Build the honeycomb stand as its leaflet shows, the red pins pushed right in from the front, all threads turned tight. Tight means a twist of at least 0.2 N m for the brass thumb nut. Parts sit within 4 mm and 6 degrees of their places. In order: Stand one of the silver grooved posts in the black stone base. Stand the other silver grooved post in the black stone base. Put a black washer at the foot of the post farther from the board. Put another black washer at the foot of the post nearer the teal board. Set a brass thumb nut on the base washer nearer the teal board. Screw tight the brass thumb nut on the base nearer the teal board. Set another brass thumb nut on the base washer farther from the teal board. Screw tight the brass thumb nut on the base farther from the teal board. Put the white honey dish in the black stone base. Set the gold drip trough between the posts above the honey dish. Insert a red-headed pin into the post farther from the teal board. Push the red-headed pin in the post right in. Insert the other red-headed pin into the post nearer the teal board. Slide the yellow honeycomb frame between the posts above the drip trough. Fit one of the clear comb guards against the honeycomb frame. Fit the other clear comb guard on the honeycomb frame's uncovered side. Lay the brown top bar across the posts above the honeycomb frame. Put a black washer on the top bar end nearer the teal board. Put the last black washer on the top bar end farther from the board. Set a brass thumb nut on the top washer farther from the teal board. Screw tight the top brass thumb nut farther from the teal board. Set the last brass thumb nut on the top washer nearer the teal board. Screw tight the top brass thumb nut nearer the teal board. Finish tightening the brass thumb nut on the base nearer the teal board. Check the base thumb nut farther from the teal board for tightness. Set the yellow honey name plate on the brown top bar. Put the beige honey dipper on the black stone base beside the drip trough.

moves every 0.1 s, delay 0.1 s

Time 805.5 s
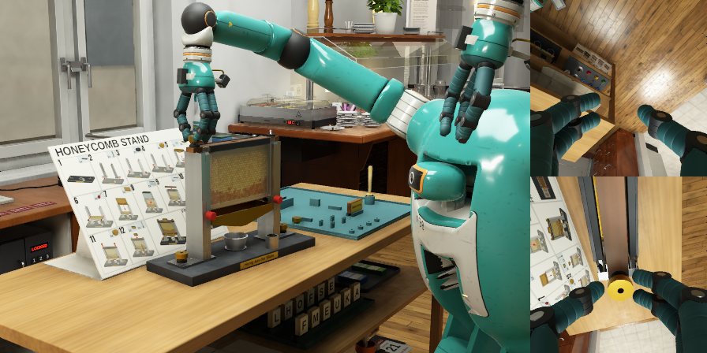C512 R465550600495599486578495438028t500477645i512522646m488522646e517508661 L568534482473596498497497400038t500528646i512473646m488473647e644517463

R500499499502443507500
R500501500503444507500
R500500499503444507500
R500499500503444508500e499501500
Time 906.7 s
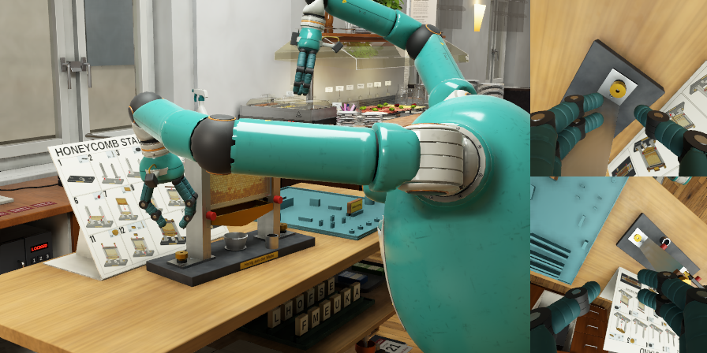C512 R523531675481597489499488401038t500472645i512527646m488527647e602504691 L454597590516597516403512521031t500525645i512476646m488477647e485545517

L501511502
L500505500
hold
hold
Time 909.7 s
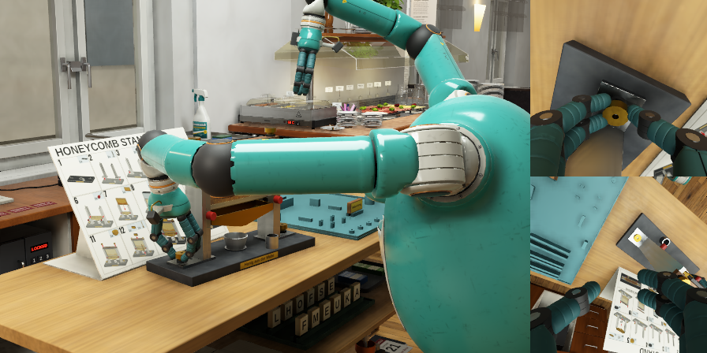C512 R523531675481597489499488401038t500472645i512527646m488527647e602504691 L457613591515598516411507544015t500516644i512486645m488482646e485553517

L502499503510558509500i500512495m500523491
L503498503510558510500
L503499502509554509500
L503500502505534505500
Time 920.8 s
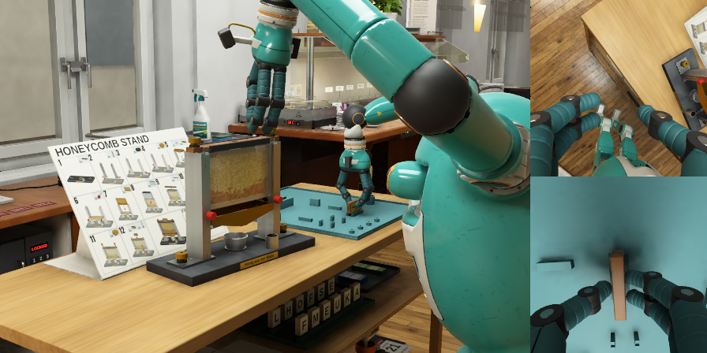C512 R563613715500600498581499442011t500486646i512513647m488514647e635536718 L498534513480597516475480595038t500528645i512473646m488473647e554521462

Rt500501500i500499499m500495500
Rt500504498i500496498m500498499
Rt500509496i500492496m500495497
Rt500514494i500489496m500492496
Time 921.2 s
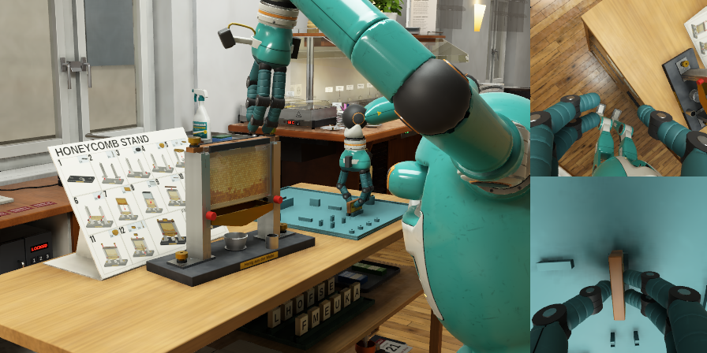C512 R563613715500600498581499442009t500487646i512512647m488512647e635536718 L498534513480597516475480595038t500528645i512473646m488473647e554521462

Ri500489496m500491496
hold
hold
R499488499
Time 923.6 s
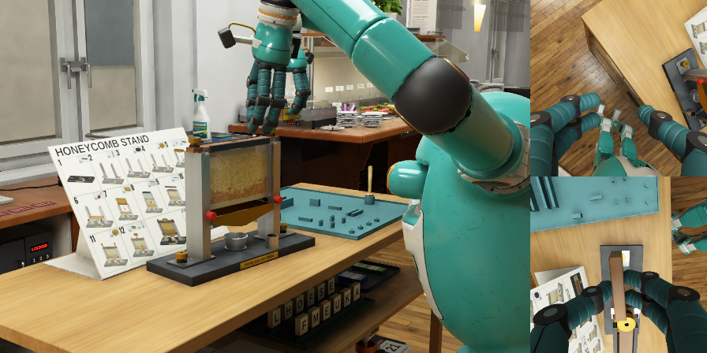C512 R512540654501600499576499435007t500488645i512511647m488512646e569500697 L498534513480597515475480595038t500528645i512473646m488473647e554521463

R467492460501501501500
R466497459500502501500
R466501459
R466500459500501501500
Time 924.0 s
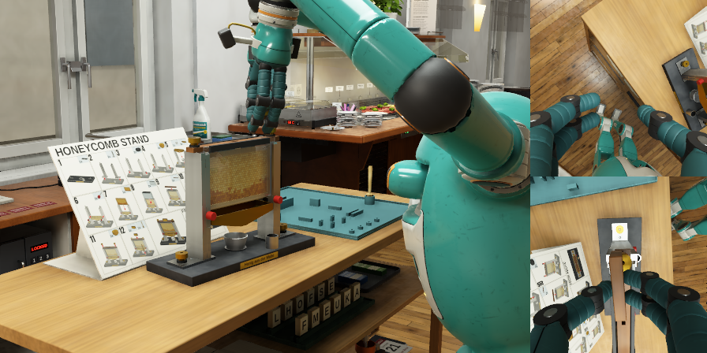C512 R499538638501600500574499433007t500488645i512511647m488512646e558497684 L498534513480597515475480595038t500528645i512473646m488473647e554520462

R466500460501501501500
R468503462500502501500
R471506465
R481511477500501501500
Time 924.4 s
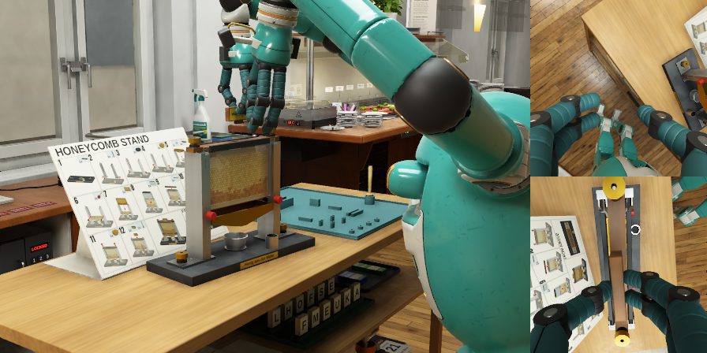C512 R483539619500600500573500432007t500488645i512511647m488512646e543500659 L498534513480597515475480595038t500528645i512473646m488473647e554520462

R492515490
R497510498
R499505500
hold
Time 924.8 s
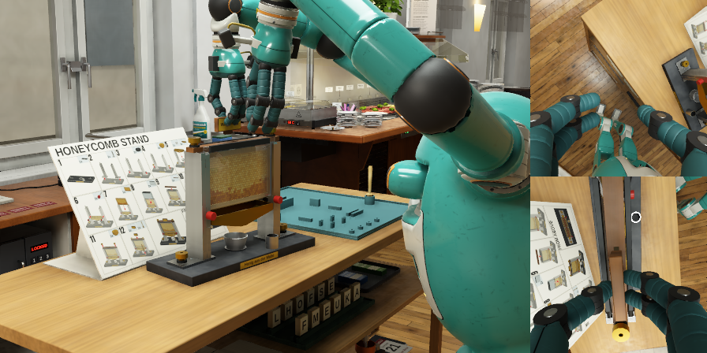C512 R481543616500600500572500431007t500488645i512511647m488512646e541502656 L498534514480597516475480595038t500528645i512473646m488473647e554520462

hold
hold
hold
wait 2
R505503506501501500500
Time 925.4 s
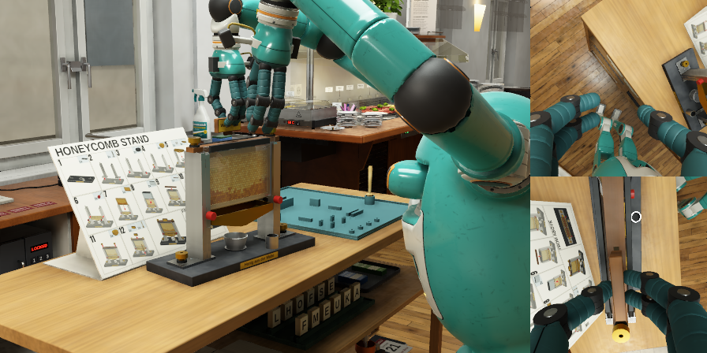C512 R481543616500600500572500431007t500488645i512511647m488512646e541502657 L498534513480597516475480595038t500528645i512473646m488473647e554520462

R510506511
R510508511501501500500
R507508508
R503508503500501500500
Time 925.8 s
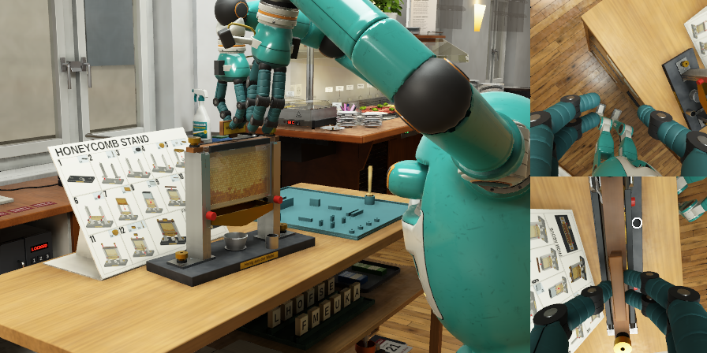C512 R484546619500600501572501430007t500488645i512511647m488512646e543501662 L498534513480597516475480595038t500528645i512473646m488473647e554520462

R500508501
R499507500
R500506500e501498500
Re501499500
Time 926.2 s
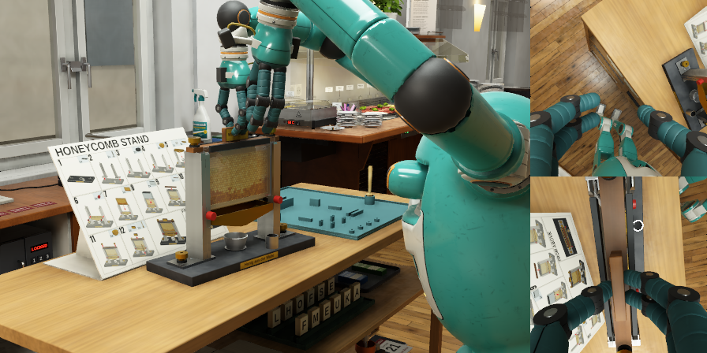C512 R485550620500600501571501429007t500488645i512511647m488512646e543502664 L498534513480597516475480595038t500528645i512473646m488473647e554521462

hold
hold
hold
Rt500509496i500492497m500493498
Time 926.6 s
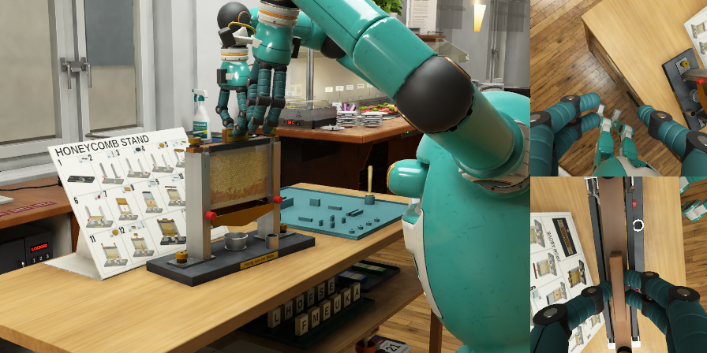C512 R485550620499600501571501429007t500488645i512511647m488512646e543502664 L498534513481597516475480595038t500528645i512473646m488473647e554520462

Rt500503499i500497499m500498499
Rt500499500i500501500m500501500
Rt500498500i500502500m500502500
Rt500497500i500504500m500503500
Rt500496500i500504500m500504500
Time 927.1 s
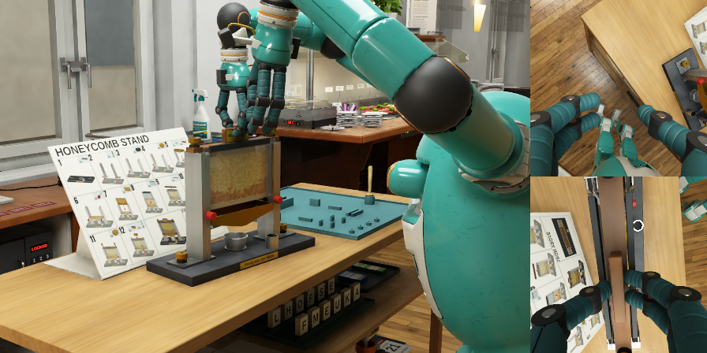C512 R485550620500600501571501430012t500485646i512514647m488514646e543502665 L498534513480597516475480595038t500528645i512473646m488473647e554520462

Rt500495500i500506500m500505500
hold
hold
hold
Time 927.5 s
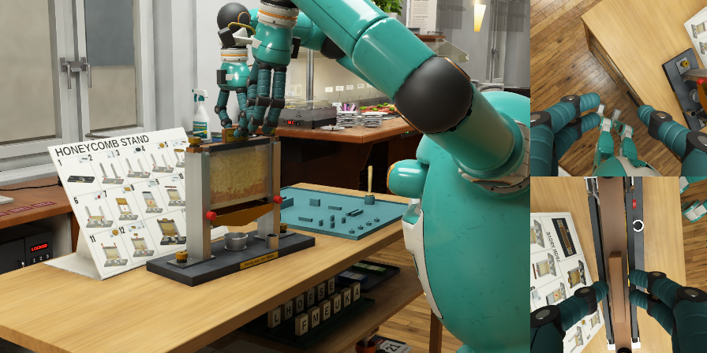C512 R485550620500600501571501430022t500480646i512519647m488519646e543502665 L498534513480597516475480595038t500528645i512473646m488473647e554520462

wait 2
R500488500t500499500m500501500
R502477503500499500500
R512478516499496501500
R523487532498493501500
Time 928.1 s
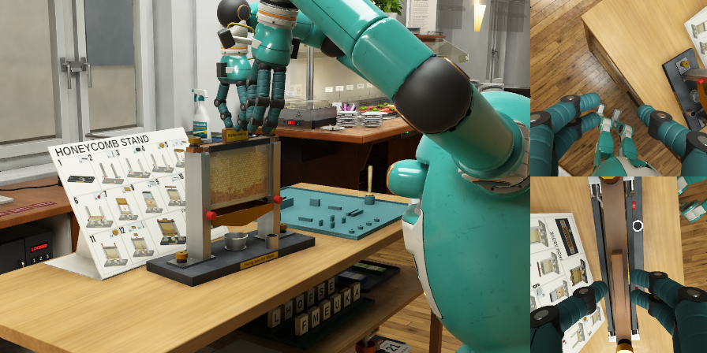C512 R485545621499600501571501430023t500480646i512519647m488519646e544500664 L498534513480597516475480595038t500528645i512473646m488473647e554520462

R530493542497492501500
R532498545497491500500
R532500545497491500500e535505547
R532500544497491500500e537507544
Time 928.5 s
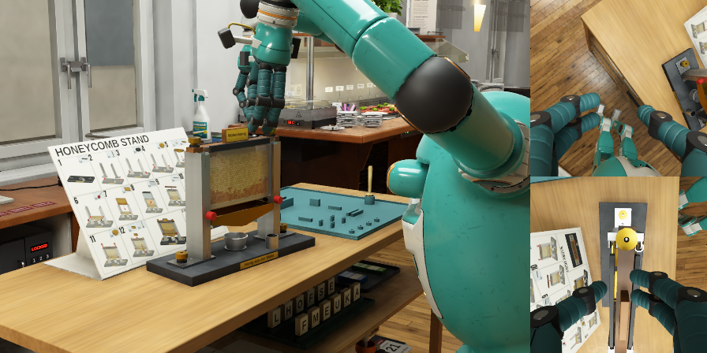C512 R499541640497600497580500440023t500479646i512519647m488520646e560500689 L498534514480597516475480595038t500528645i512473646m488473647e554520462

R533499544497491500500e537510540
R533499544497490500500e539513537
R533500545497490501500e540514533
R532503545497491500500
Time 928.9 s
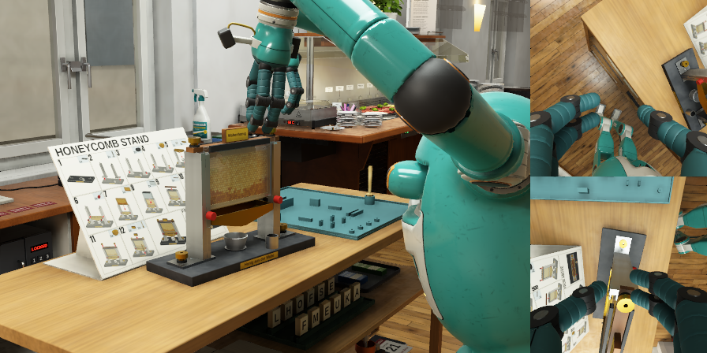C512 R511541657496600492587499451023t500479646i512519647m488520646e572504702 L498534513480597516475479595038t500528645i512473646m488473647e554521462

R532505544497491501500
R532510543497491501500
R531513543497491501500
R531516542497491502500
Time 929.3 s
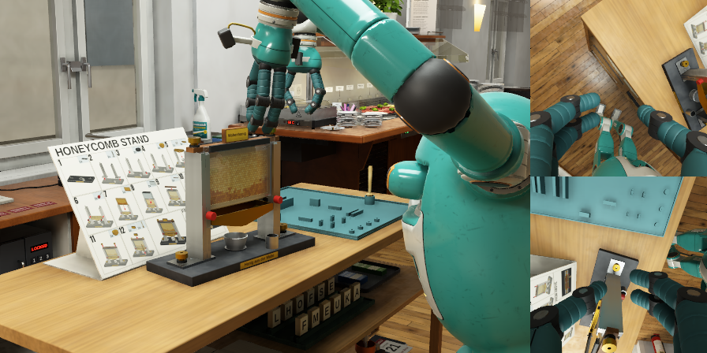C512 R527544679495599486594499466023t500479646i512519647m488520646e595515716 L498534513480597516475480595038t500528645i512473646m488473647e554521462

R531519542498491502500
R531520542498491502500
R530519541497491502500
R530519542497491502500
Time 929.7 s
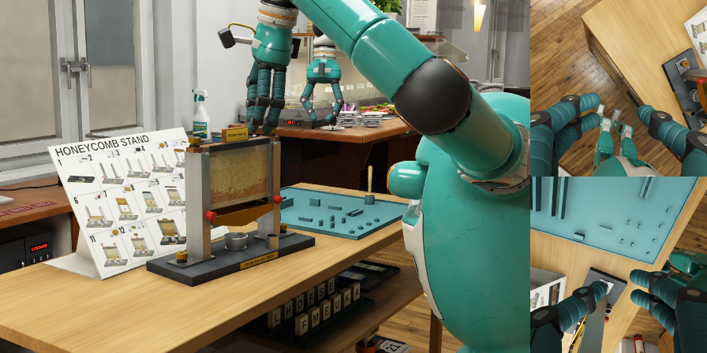C512 R539552695494598482597502477023t500479646i512519647m488520646e610524720 L498534513480597516475480595038t500528645i512473646m488473647e554521462

R530520542498490502500e533521500
R531520541498490502500
R530520541497491502500
R530520541497491502500e527502493
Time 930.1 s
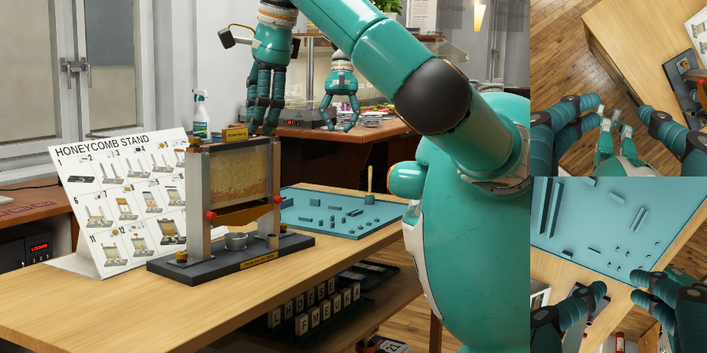C512 R554562716493597476600506493023t500479646i512519647m488520646e628534720 L498534513480597516475480595038t500528645i512473646m488473647e554521462

R531520541497490502500e524492491
R530519541498490503500e519490491
R530519541498491503500e512491493
R530519541497491503500e506493496
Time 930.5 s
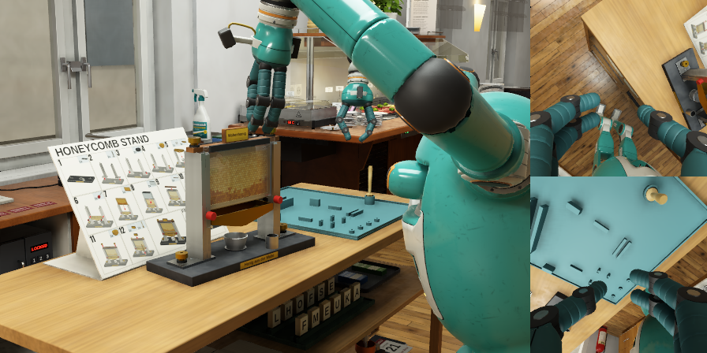C512 R566569732492596472599509505023t500479646i512519647m488520646e635531717 L498534513480597516475480595038t500528645i512473646m488473647e554521462

R529519540497491503500
R526519535498491502500
R516521519500494501500
R505520504
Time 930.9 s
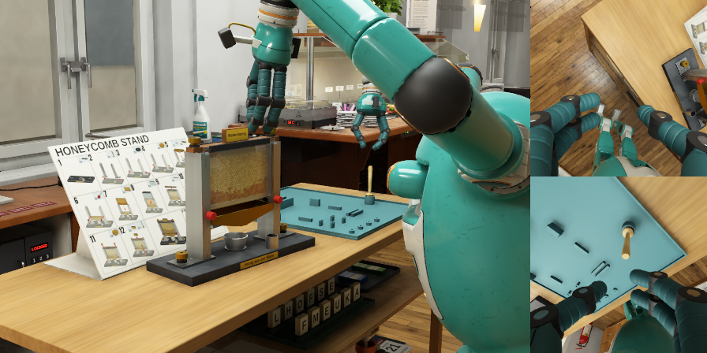C512 R580579750492594466597514518023t500479646i512519647m488520646e636530717 L498534513480597516475480595038t500528645i512473646m488473647e554521462

R500512498500499500500
hold
R500500500
hold
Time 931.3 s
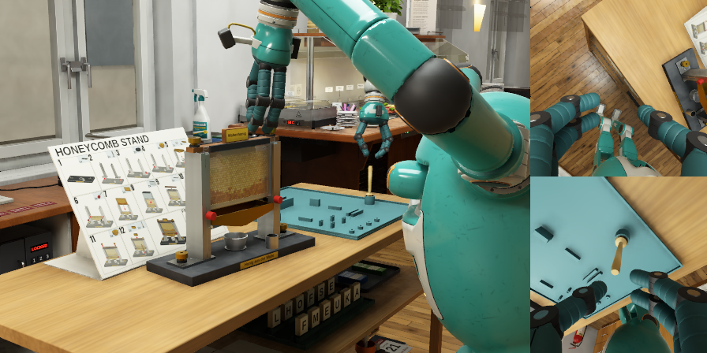C512 R580583750493594466597514519023t500479646i512519647m488520646e636530716 L498534513480597516475480595038t500528645i512473646m488473647e554521462

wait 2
R497507500
R494515500
R493520499
R494521497501500500500e499505502
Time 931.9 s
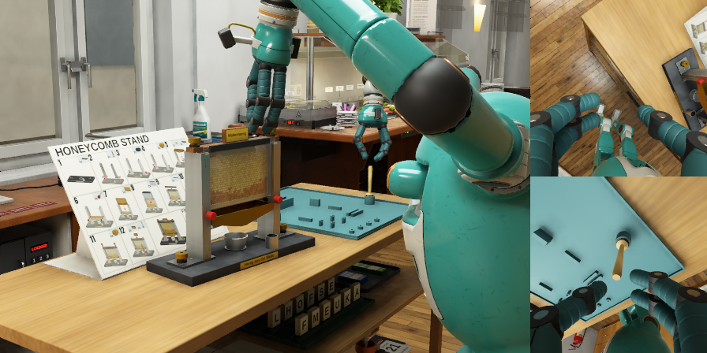C512 R579587750493594466597514519023t500479646i512519647m488520646e635530717 L498534513480597516475480595038t500528645i512473646m488473647e554521462

R496518496
R499513496
R500507497
R500502499
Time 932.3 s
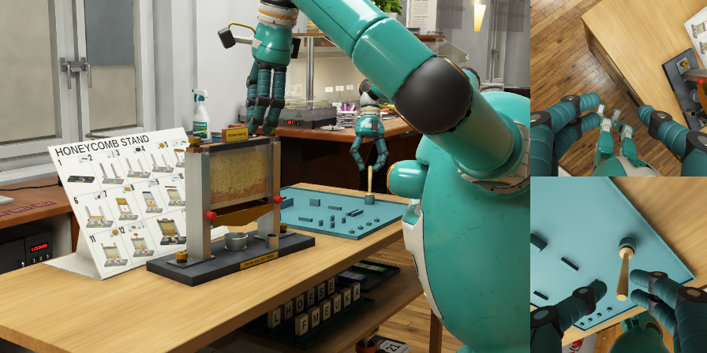C512 R577595749493594467597514519023t500479646i512519647m488520646e635531717 L498534513480597516475480595038t500528645i512473646m488473647e554520462

hold
hold
Rt500505500i500494500m500495500
hold
Rt500505500i500494500
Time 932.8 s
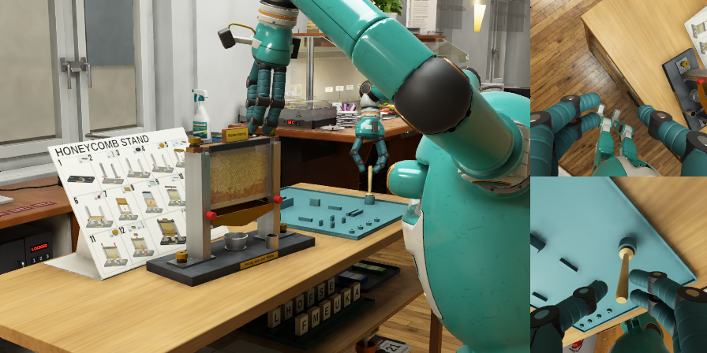C512 R577595749493594467597514519017t500482646i512516647m488517646e635531717 L498534513480597516475480595038t500528645i512473646m488473647e554520462

Rt500505500i500494499m500495500
Rt500505500i500494499m500495500
Rt500505500i500494500
Rt500505500i500495500m500495500
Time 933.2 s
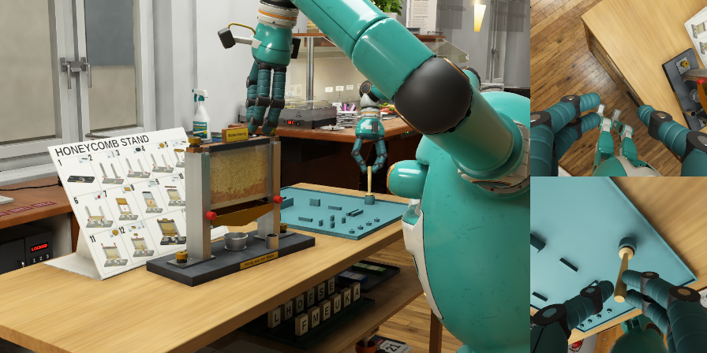C512 R577595749493594467597514519006t500488646i512510646m488512647e635531717 L498534513480597516475480595038t500528645i512473646m488473647e554520462

Rt500501500i500495500m500499500
Rt500502499i500499499m500498499
Rt500505498i500498499m500496498
Rt500508496i500496498m500493497
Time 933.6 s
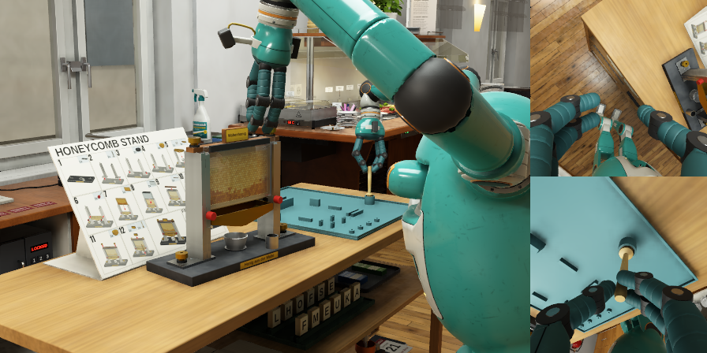C512 R577595749493594467597514519003t500489646i512506646m488512647e635531717 L498534513480597516475480595038t500528645i512473646m488473647e554520462

Rt500509496i500495498
Rm500492497
Ri500498499m500491497
hold
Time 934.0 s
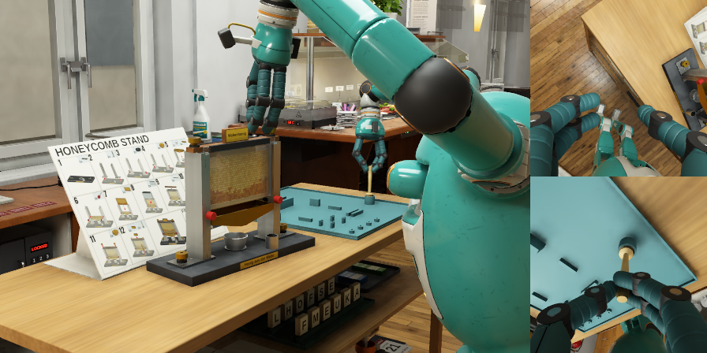C512 R577595749493594467597514519000t500492644i512503645m488512647e635531717 L498534513480597516475480595038t500528645i512473646m488473647e554520462

hold
R500488500
R500475498
R500468487
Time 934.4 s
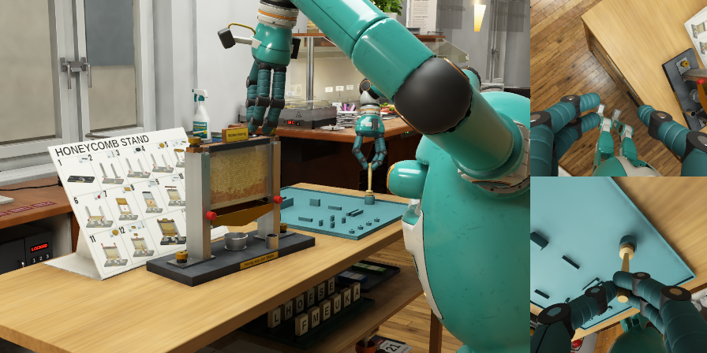C512 R577590748493594467597514519000t500492644i512503645m488511647e636531717 L498534513480597516475480595038t500528645i512473646m488473647e554520462

R499465474
R499466463
R498469456t500506498i500501500m500490496
R498470454
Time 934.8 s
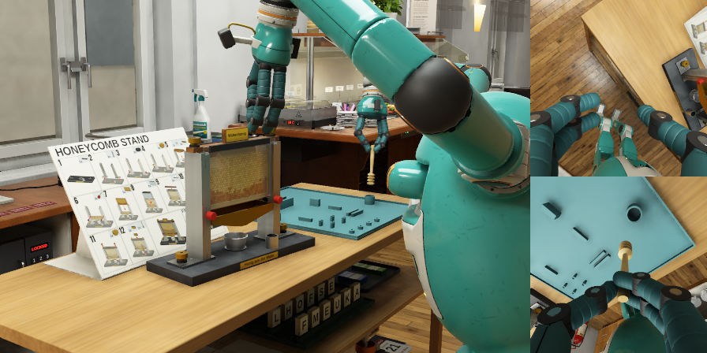C512 R577575733493594468597514519000t500492644i512503645m488511647e643529713 L498534513480597516475480595038t500528645i512473646m488473647e554520462

R499470454
R499470454
R498470454
R498469454
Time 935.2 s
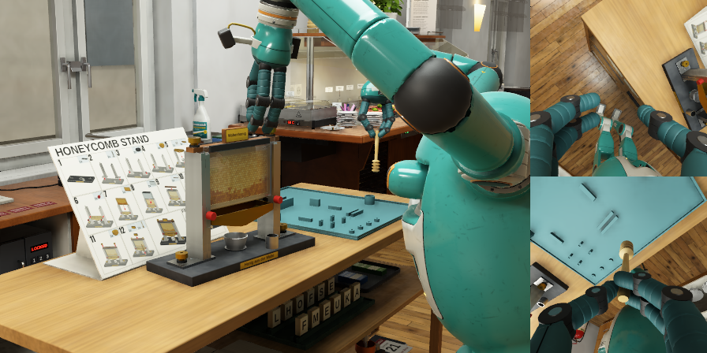C512 R576563715493594468597514519000t500492645i512503644m488511647e647528710 L498534513480597516475480595038t500528645i512473646m488473647e554520462

R498469454
R498470453499500501500
R496471453500498501500e489497505
R489473453502489503500e476497512
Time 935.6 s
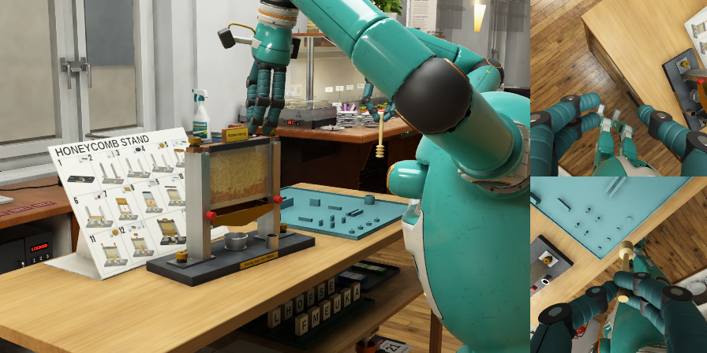C512 R576548692493595468597514521000t500492645i512503644m488511647e646526710 L498534513480597516475480595038t500528645i512473646m488473647e554521462

R482478454504478506500e462494517
R476486460506469508500e452493519
R471493468508462510500
R469498472509459510500
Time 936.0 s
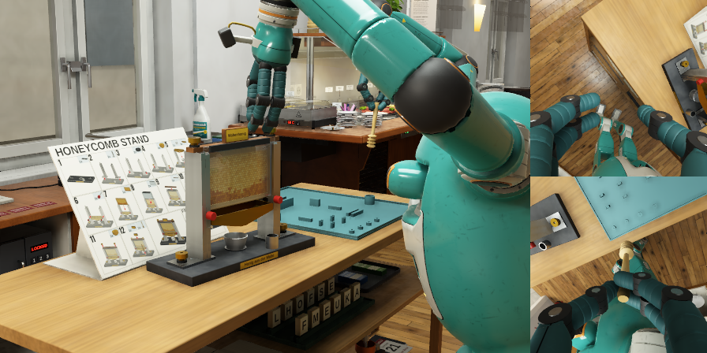C512 R566541674494597476576520562000t500492645i512503644m488511647e626523718 L498534513480597516475480595038t500528645i512473646m488473647e554520462

R470499474509458509500
R470499475509458508500
R470500476509459507500i500501501m500489495
R471500476510458506500
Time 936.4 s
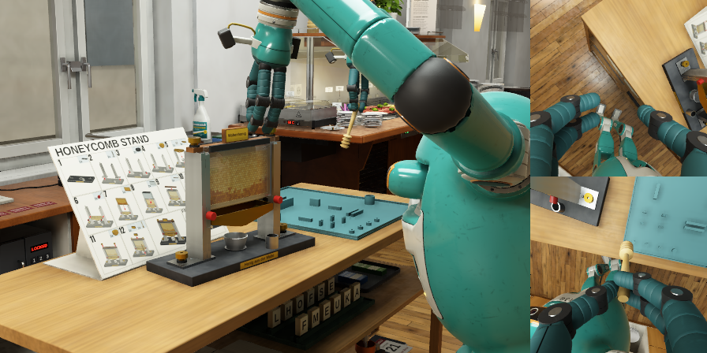C512 R555541665494599486529515595000t500492645i512503644m488511647e607520719 L498534513480597515475480595038t500528645i512473646m488473647e554520462

R471500476510458505500e446493488
R470500475510458503500t500507497i500497499m500493498e447492483
R471500475510458502500e450492479
R471500475510458500500e457488477
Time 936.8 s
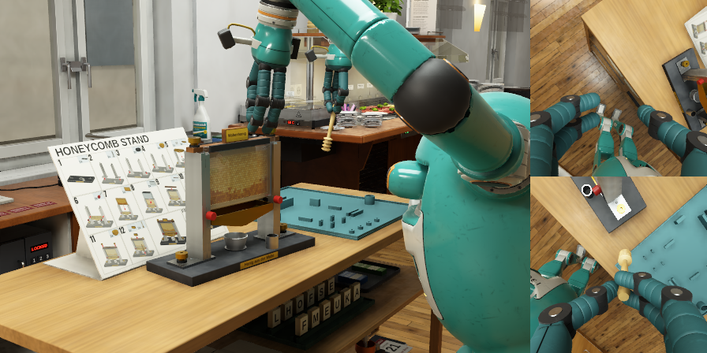C512 R540541653493600499457498590000t500493645i512504645m488510646e577516711 L498534513480597516475480595038t500528645i512473646m488473647e554520462

R471501475510458499500e467481474
R471500475510458498500e474476472
R471500476511458497500e478474469
R471501476511457495500e480474467
